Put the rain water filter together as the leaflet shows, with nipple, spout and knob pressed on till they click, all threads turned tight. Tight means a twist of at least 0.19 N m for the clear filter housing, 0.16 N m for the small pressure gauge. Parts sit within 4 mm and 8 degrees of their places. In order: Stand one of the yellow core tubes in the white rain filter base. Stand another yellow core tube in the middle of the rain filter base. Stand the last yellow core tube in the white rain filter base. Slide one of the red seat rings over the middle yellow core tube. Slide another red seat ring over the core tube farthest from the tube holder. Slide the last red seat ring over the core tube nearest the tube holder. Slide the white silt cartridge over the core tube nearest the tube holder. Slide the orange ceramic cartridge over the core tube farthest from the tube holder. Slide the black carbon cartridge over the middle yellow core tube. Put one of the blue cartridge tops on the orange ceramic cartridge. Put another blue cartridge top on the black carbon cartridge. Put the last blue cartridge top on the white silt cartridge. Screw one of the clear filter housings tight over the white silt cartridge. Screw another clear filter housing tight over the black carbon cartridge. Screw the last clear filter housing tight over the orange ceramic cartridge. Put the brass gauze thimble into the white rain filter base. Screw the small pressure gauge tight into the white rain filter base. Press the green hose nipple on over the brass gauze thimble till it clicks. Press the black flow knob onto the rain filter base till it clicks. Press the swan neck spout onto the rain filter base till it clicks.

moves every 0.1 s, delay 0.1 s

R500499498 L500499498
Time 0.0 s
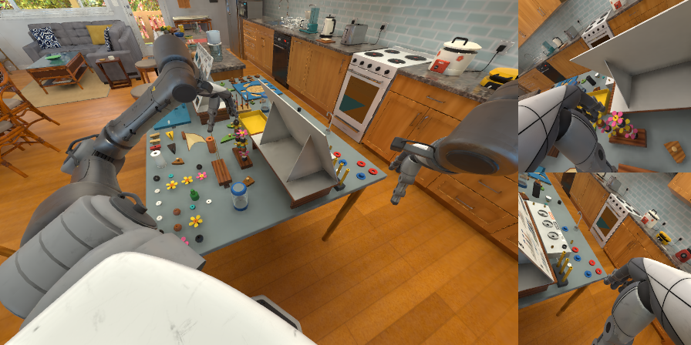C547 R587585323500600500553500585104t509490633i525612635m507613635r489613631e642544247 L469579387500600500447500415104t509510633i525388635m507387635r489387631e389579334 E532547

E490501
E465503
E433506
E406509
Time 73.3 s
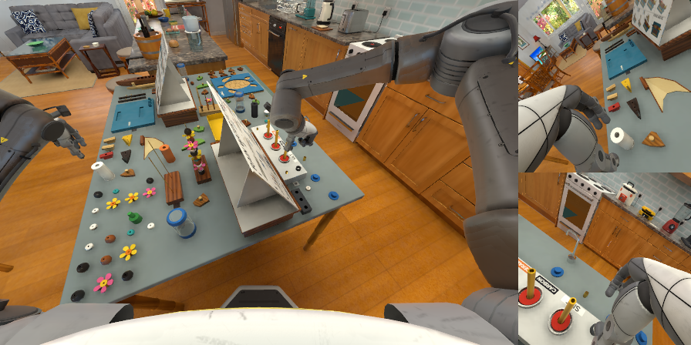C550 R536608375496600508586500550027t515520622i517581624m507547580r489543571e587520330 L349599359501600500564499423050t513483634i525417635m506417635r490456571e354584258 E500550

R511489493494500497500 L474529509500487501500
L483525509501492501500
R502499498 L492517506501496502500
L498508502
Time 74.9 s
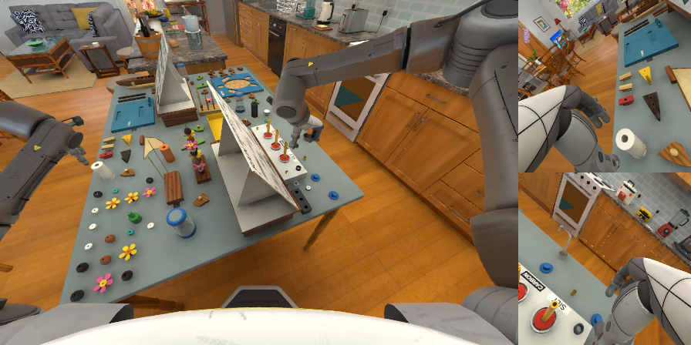C550 R539604373500600500586500550027t515520622i517581624m507547580r489544571e588516328 L338611363500600500576500436052t513483634i525416635m506415635r489456572e357590261 E500550

L500508504500499499500
L499518508
L499524508
L499525506
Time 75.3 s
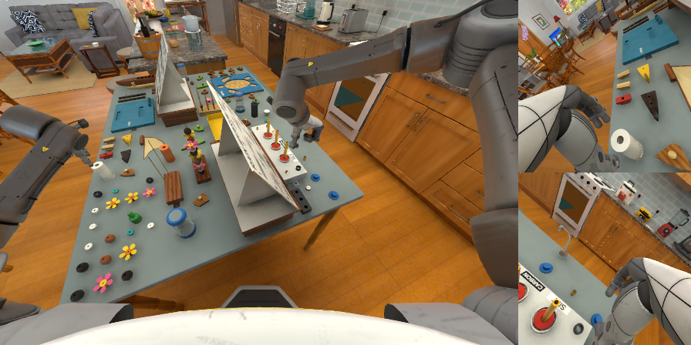C550 R539604373500600500586500550027t515520622i517581624m507547580r489544571e588516328 L338617366501600500577499436052t513483634i525416635m506415635r489456572e358591263 E500550

L500525503
L501522500
L502517499
L501512499
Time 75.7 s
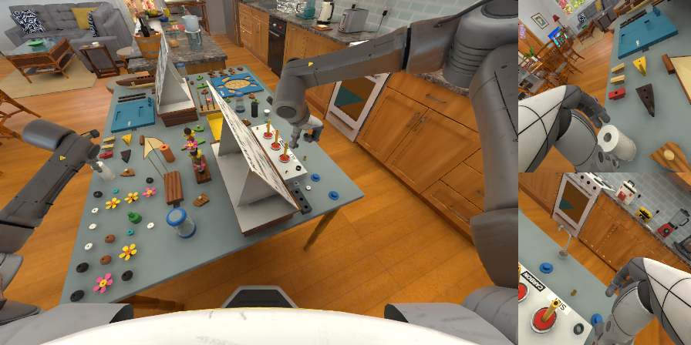C550 R539604373500600500586500550027t515520622i517581624m507547580r489544571e588516328 L338628367501600500577499436052t513483634i525416635m506415635r489456572e361596263 E500550

L501505499
L501501498
hold
hold
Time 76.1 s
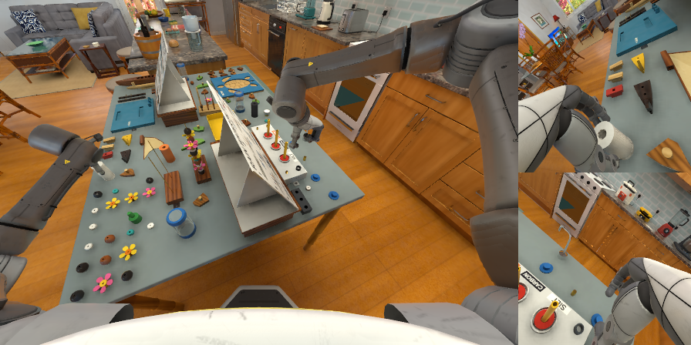C550 R539604373500600500586500550027t515520622i517581624m507547580r489544571e588516328 L338630367501600500577500436052t513483634i525416635m506415635r489456572e361598263 E500550

hold
hold
hold
Lt501496500i500504500m500504500
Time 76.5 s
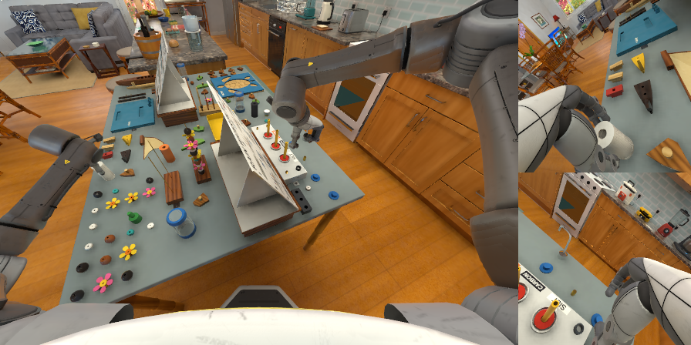C550 R539604373500600500586500550027t515520622i517581624m507547580r489544571e588516328 L338630367501600500577500436052t513483634i525416635m506415635r489456572e361598263 E500550

L501499499t501495500i500505500m500505500
Lt501495500i500505500m500505500
Lt501496500i500505500m500505500
Li500505500m500505500
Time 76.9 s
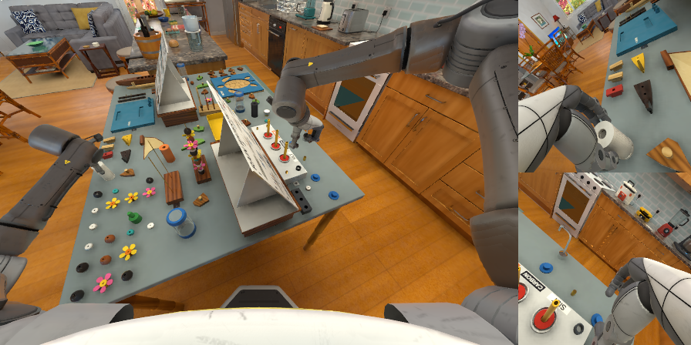C550 R539604373500600500586500550027t515520622i517581624m507547580r489544571e588516328 L338630367501600500577500436041t514478634i525421635m506420635r489456572e361598263 E500550

Lt500497500i500505500m500505500
Lt500497500i500505500m500505500
Lt500501500i500499500m500505500
Lt500497499i500502499m500501499
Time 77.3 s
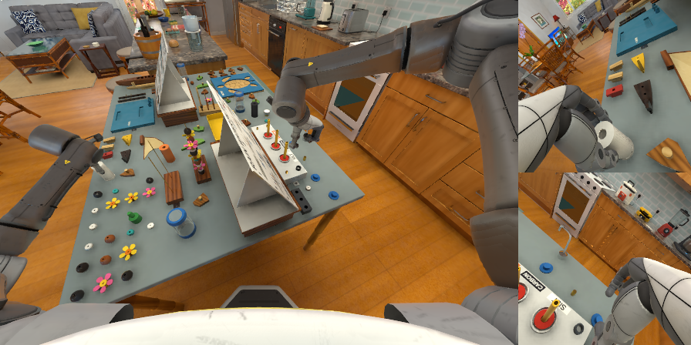C550 R539604373500600500586500550027t515520622i517581624m507547580r489544571e588516328 L338630367501600500577500436035t514477634i526425636m506426636r489456572e361598263 E500550

L501497499t501490499i500504499m500502499r500500498
L504487499t501486498i499506499m500504498r500500497
L507474498500499500500t501490498i499505499m500504498r500500497
L515462496500498500500t501490498i499507499m500506498r500500497
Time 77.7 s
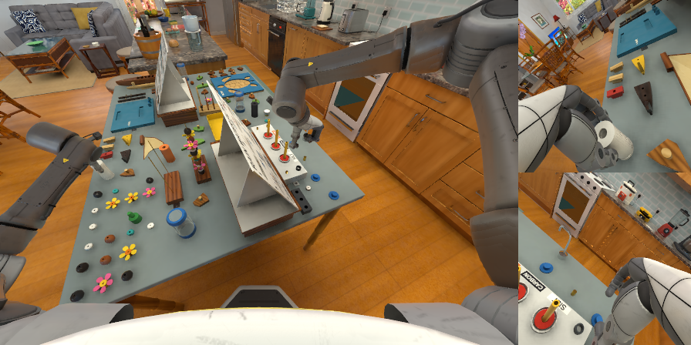C550 R539604373500600500586500550027t515520622i517581624m507547580r489544571e588516328 L339627367501600500577500436034t514475634i526425635m506426635r489456569e361597263 E500550

L522454495500498500500t501489498r500500497e495485510
L526451495500497500500t501487498i499508499r500500497e496483513
L527451494500497500500t501486497i499508498m500507498r500500497
L528452494499497500500t501485497r500499497
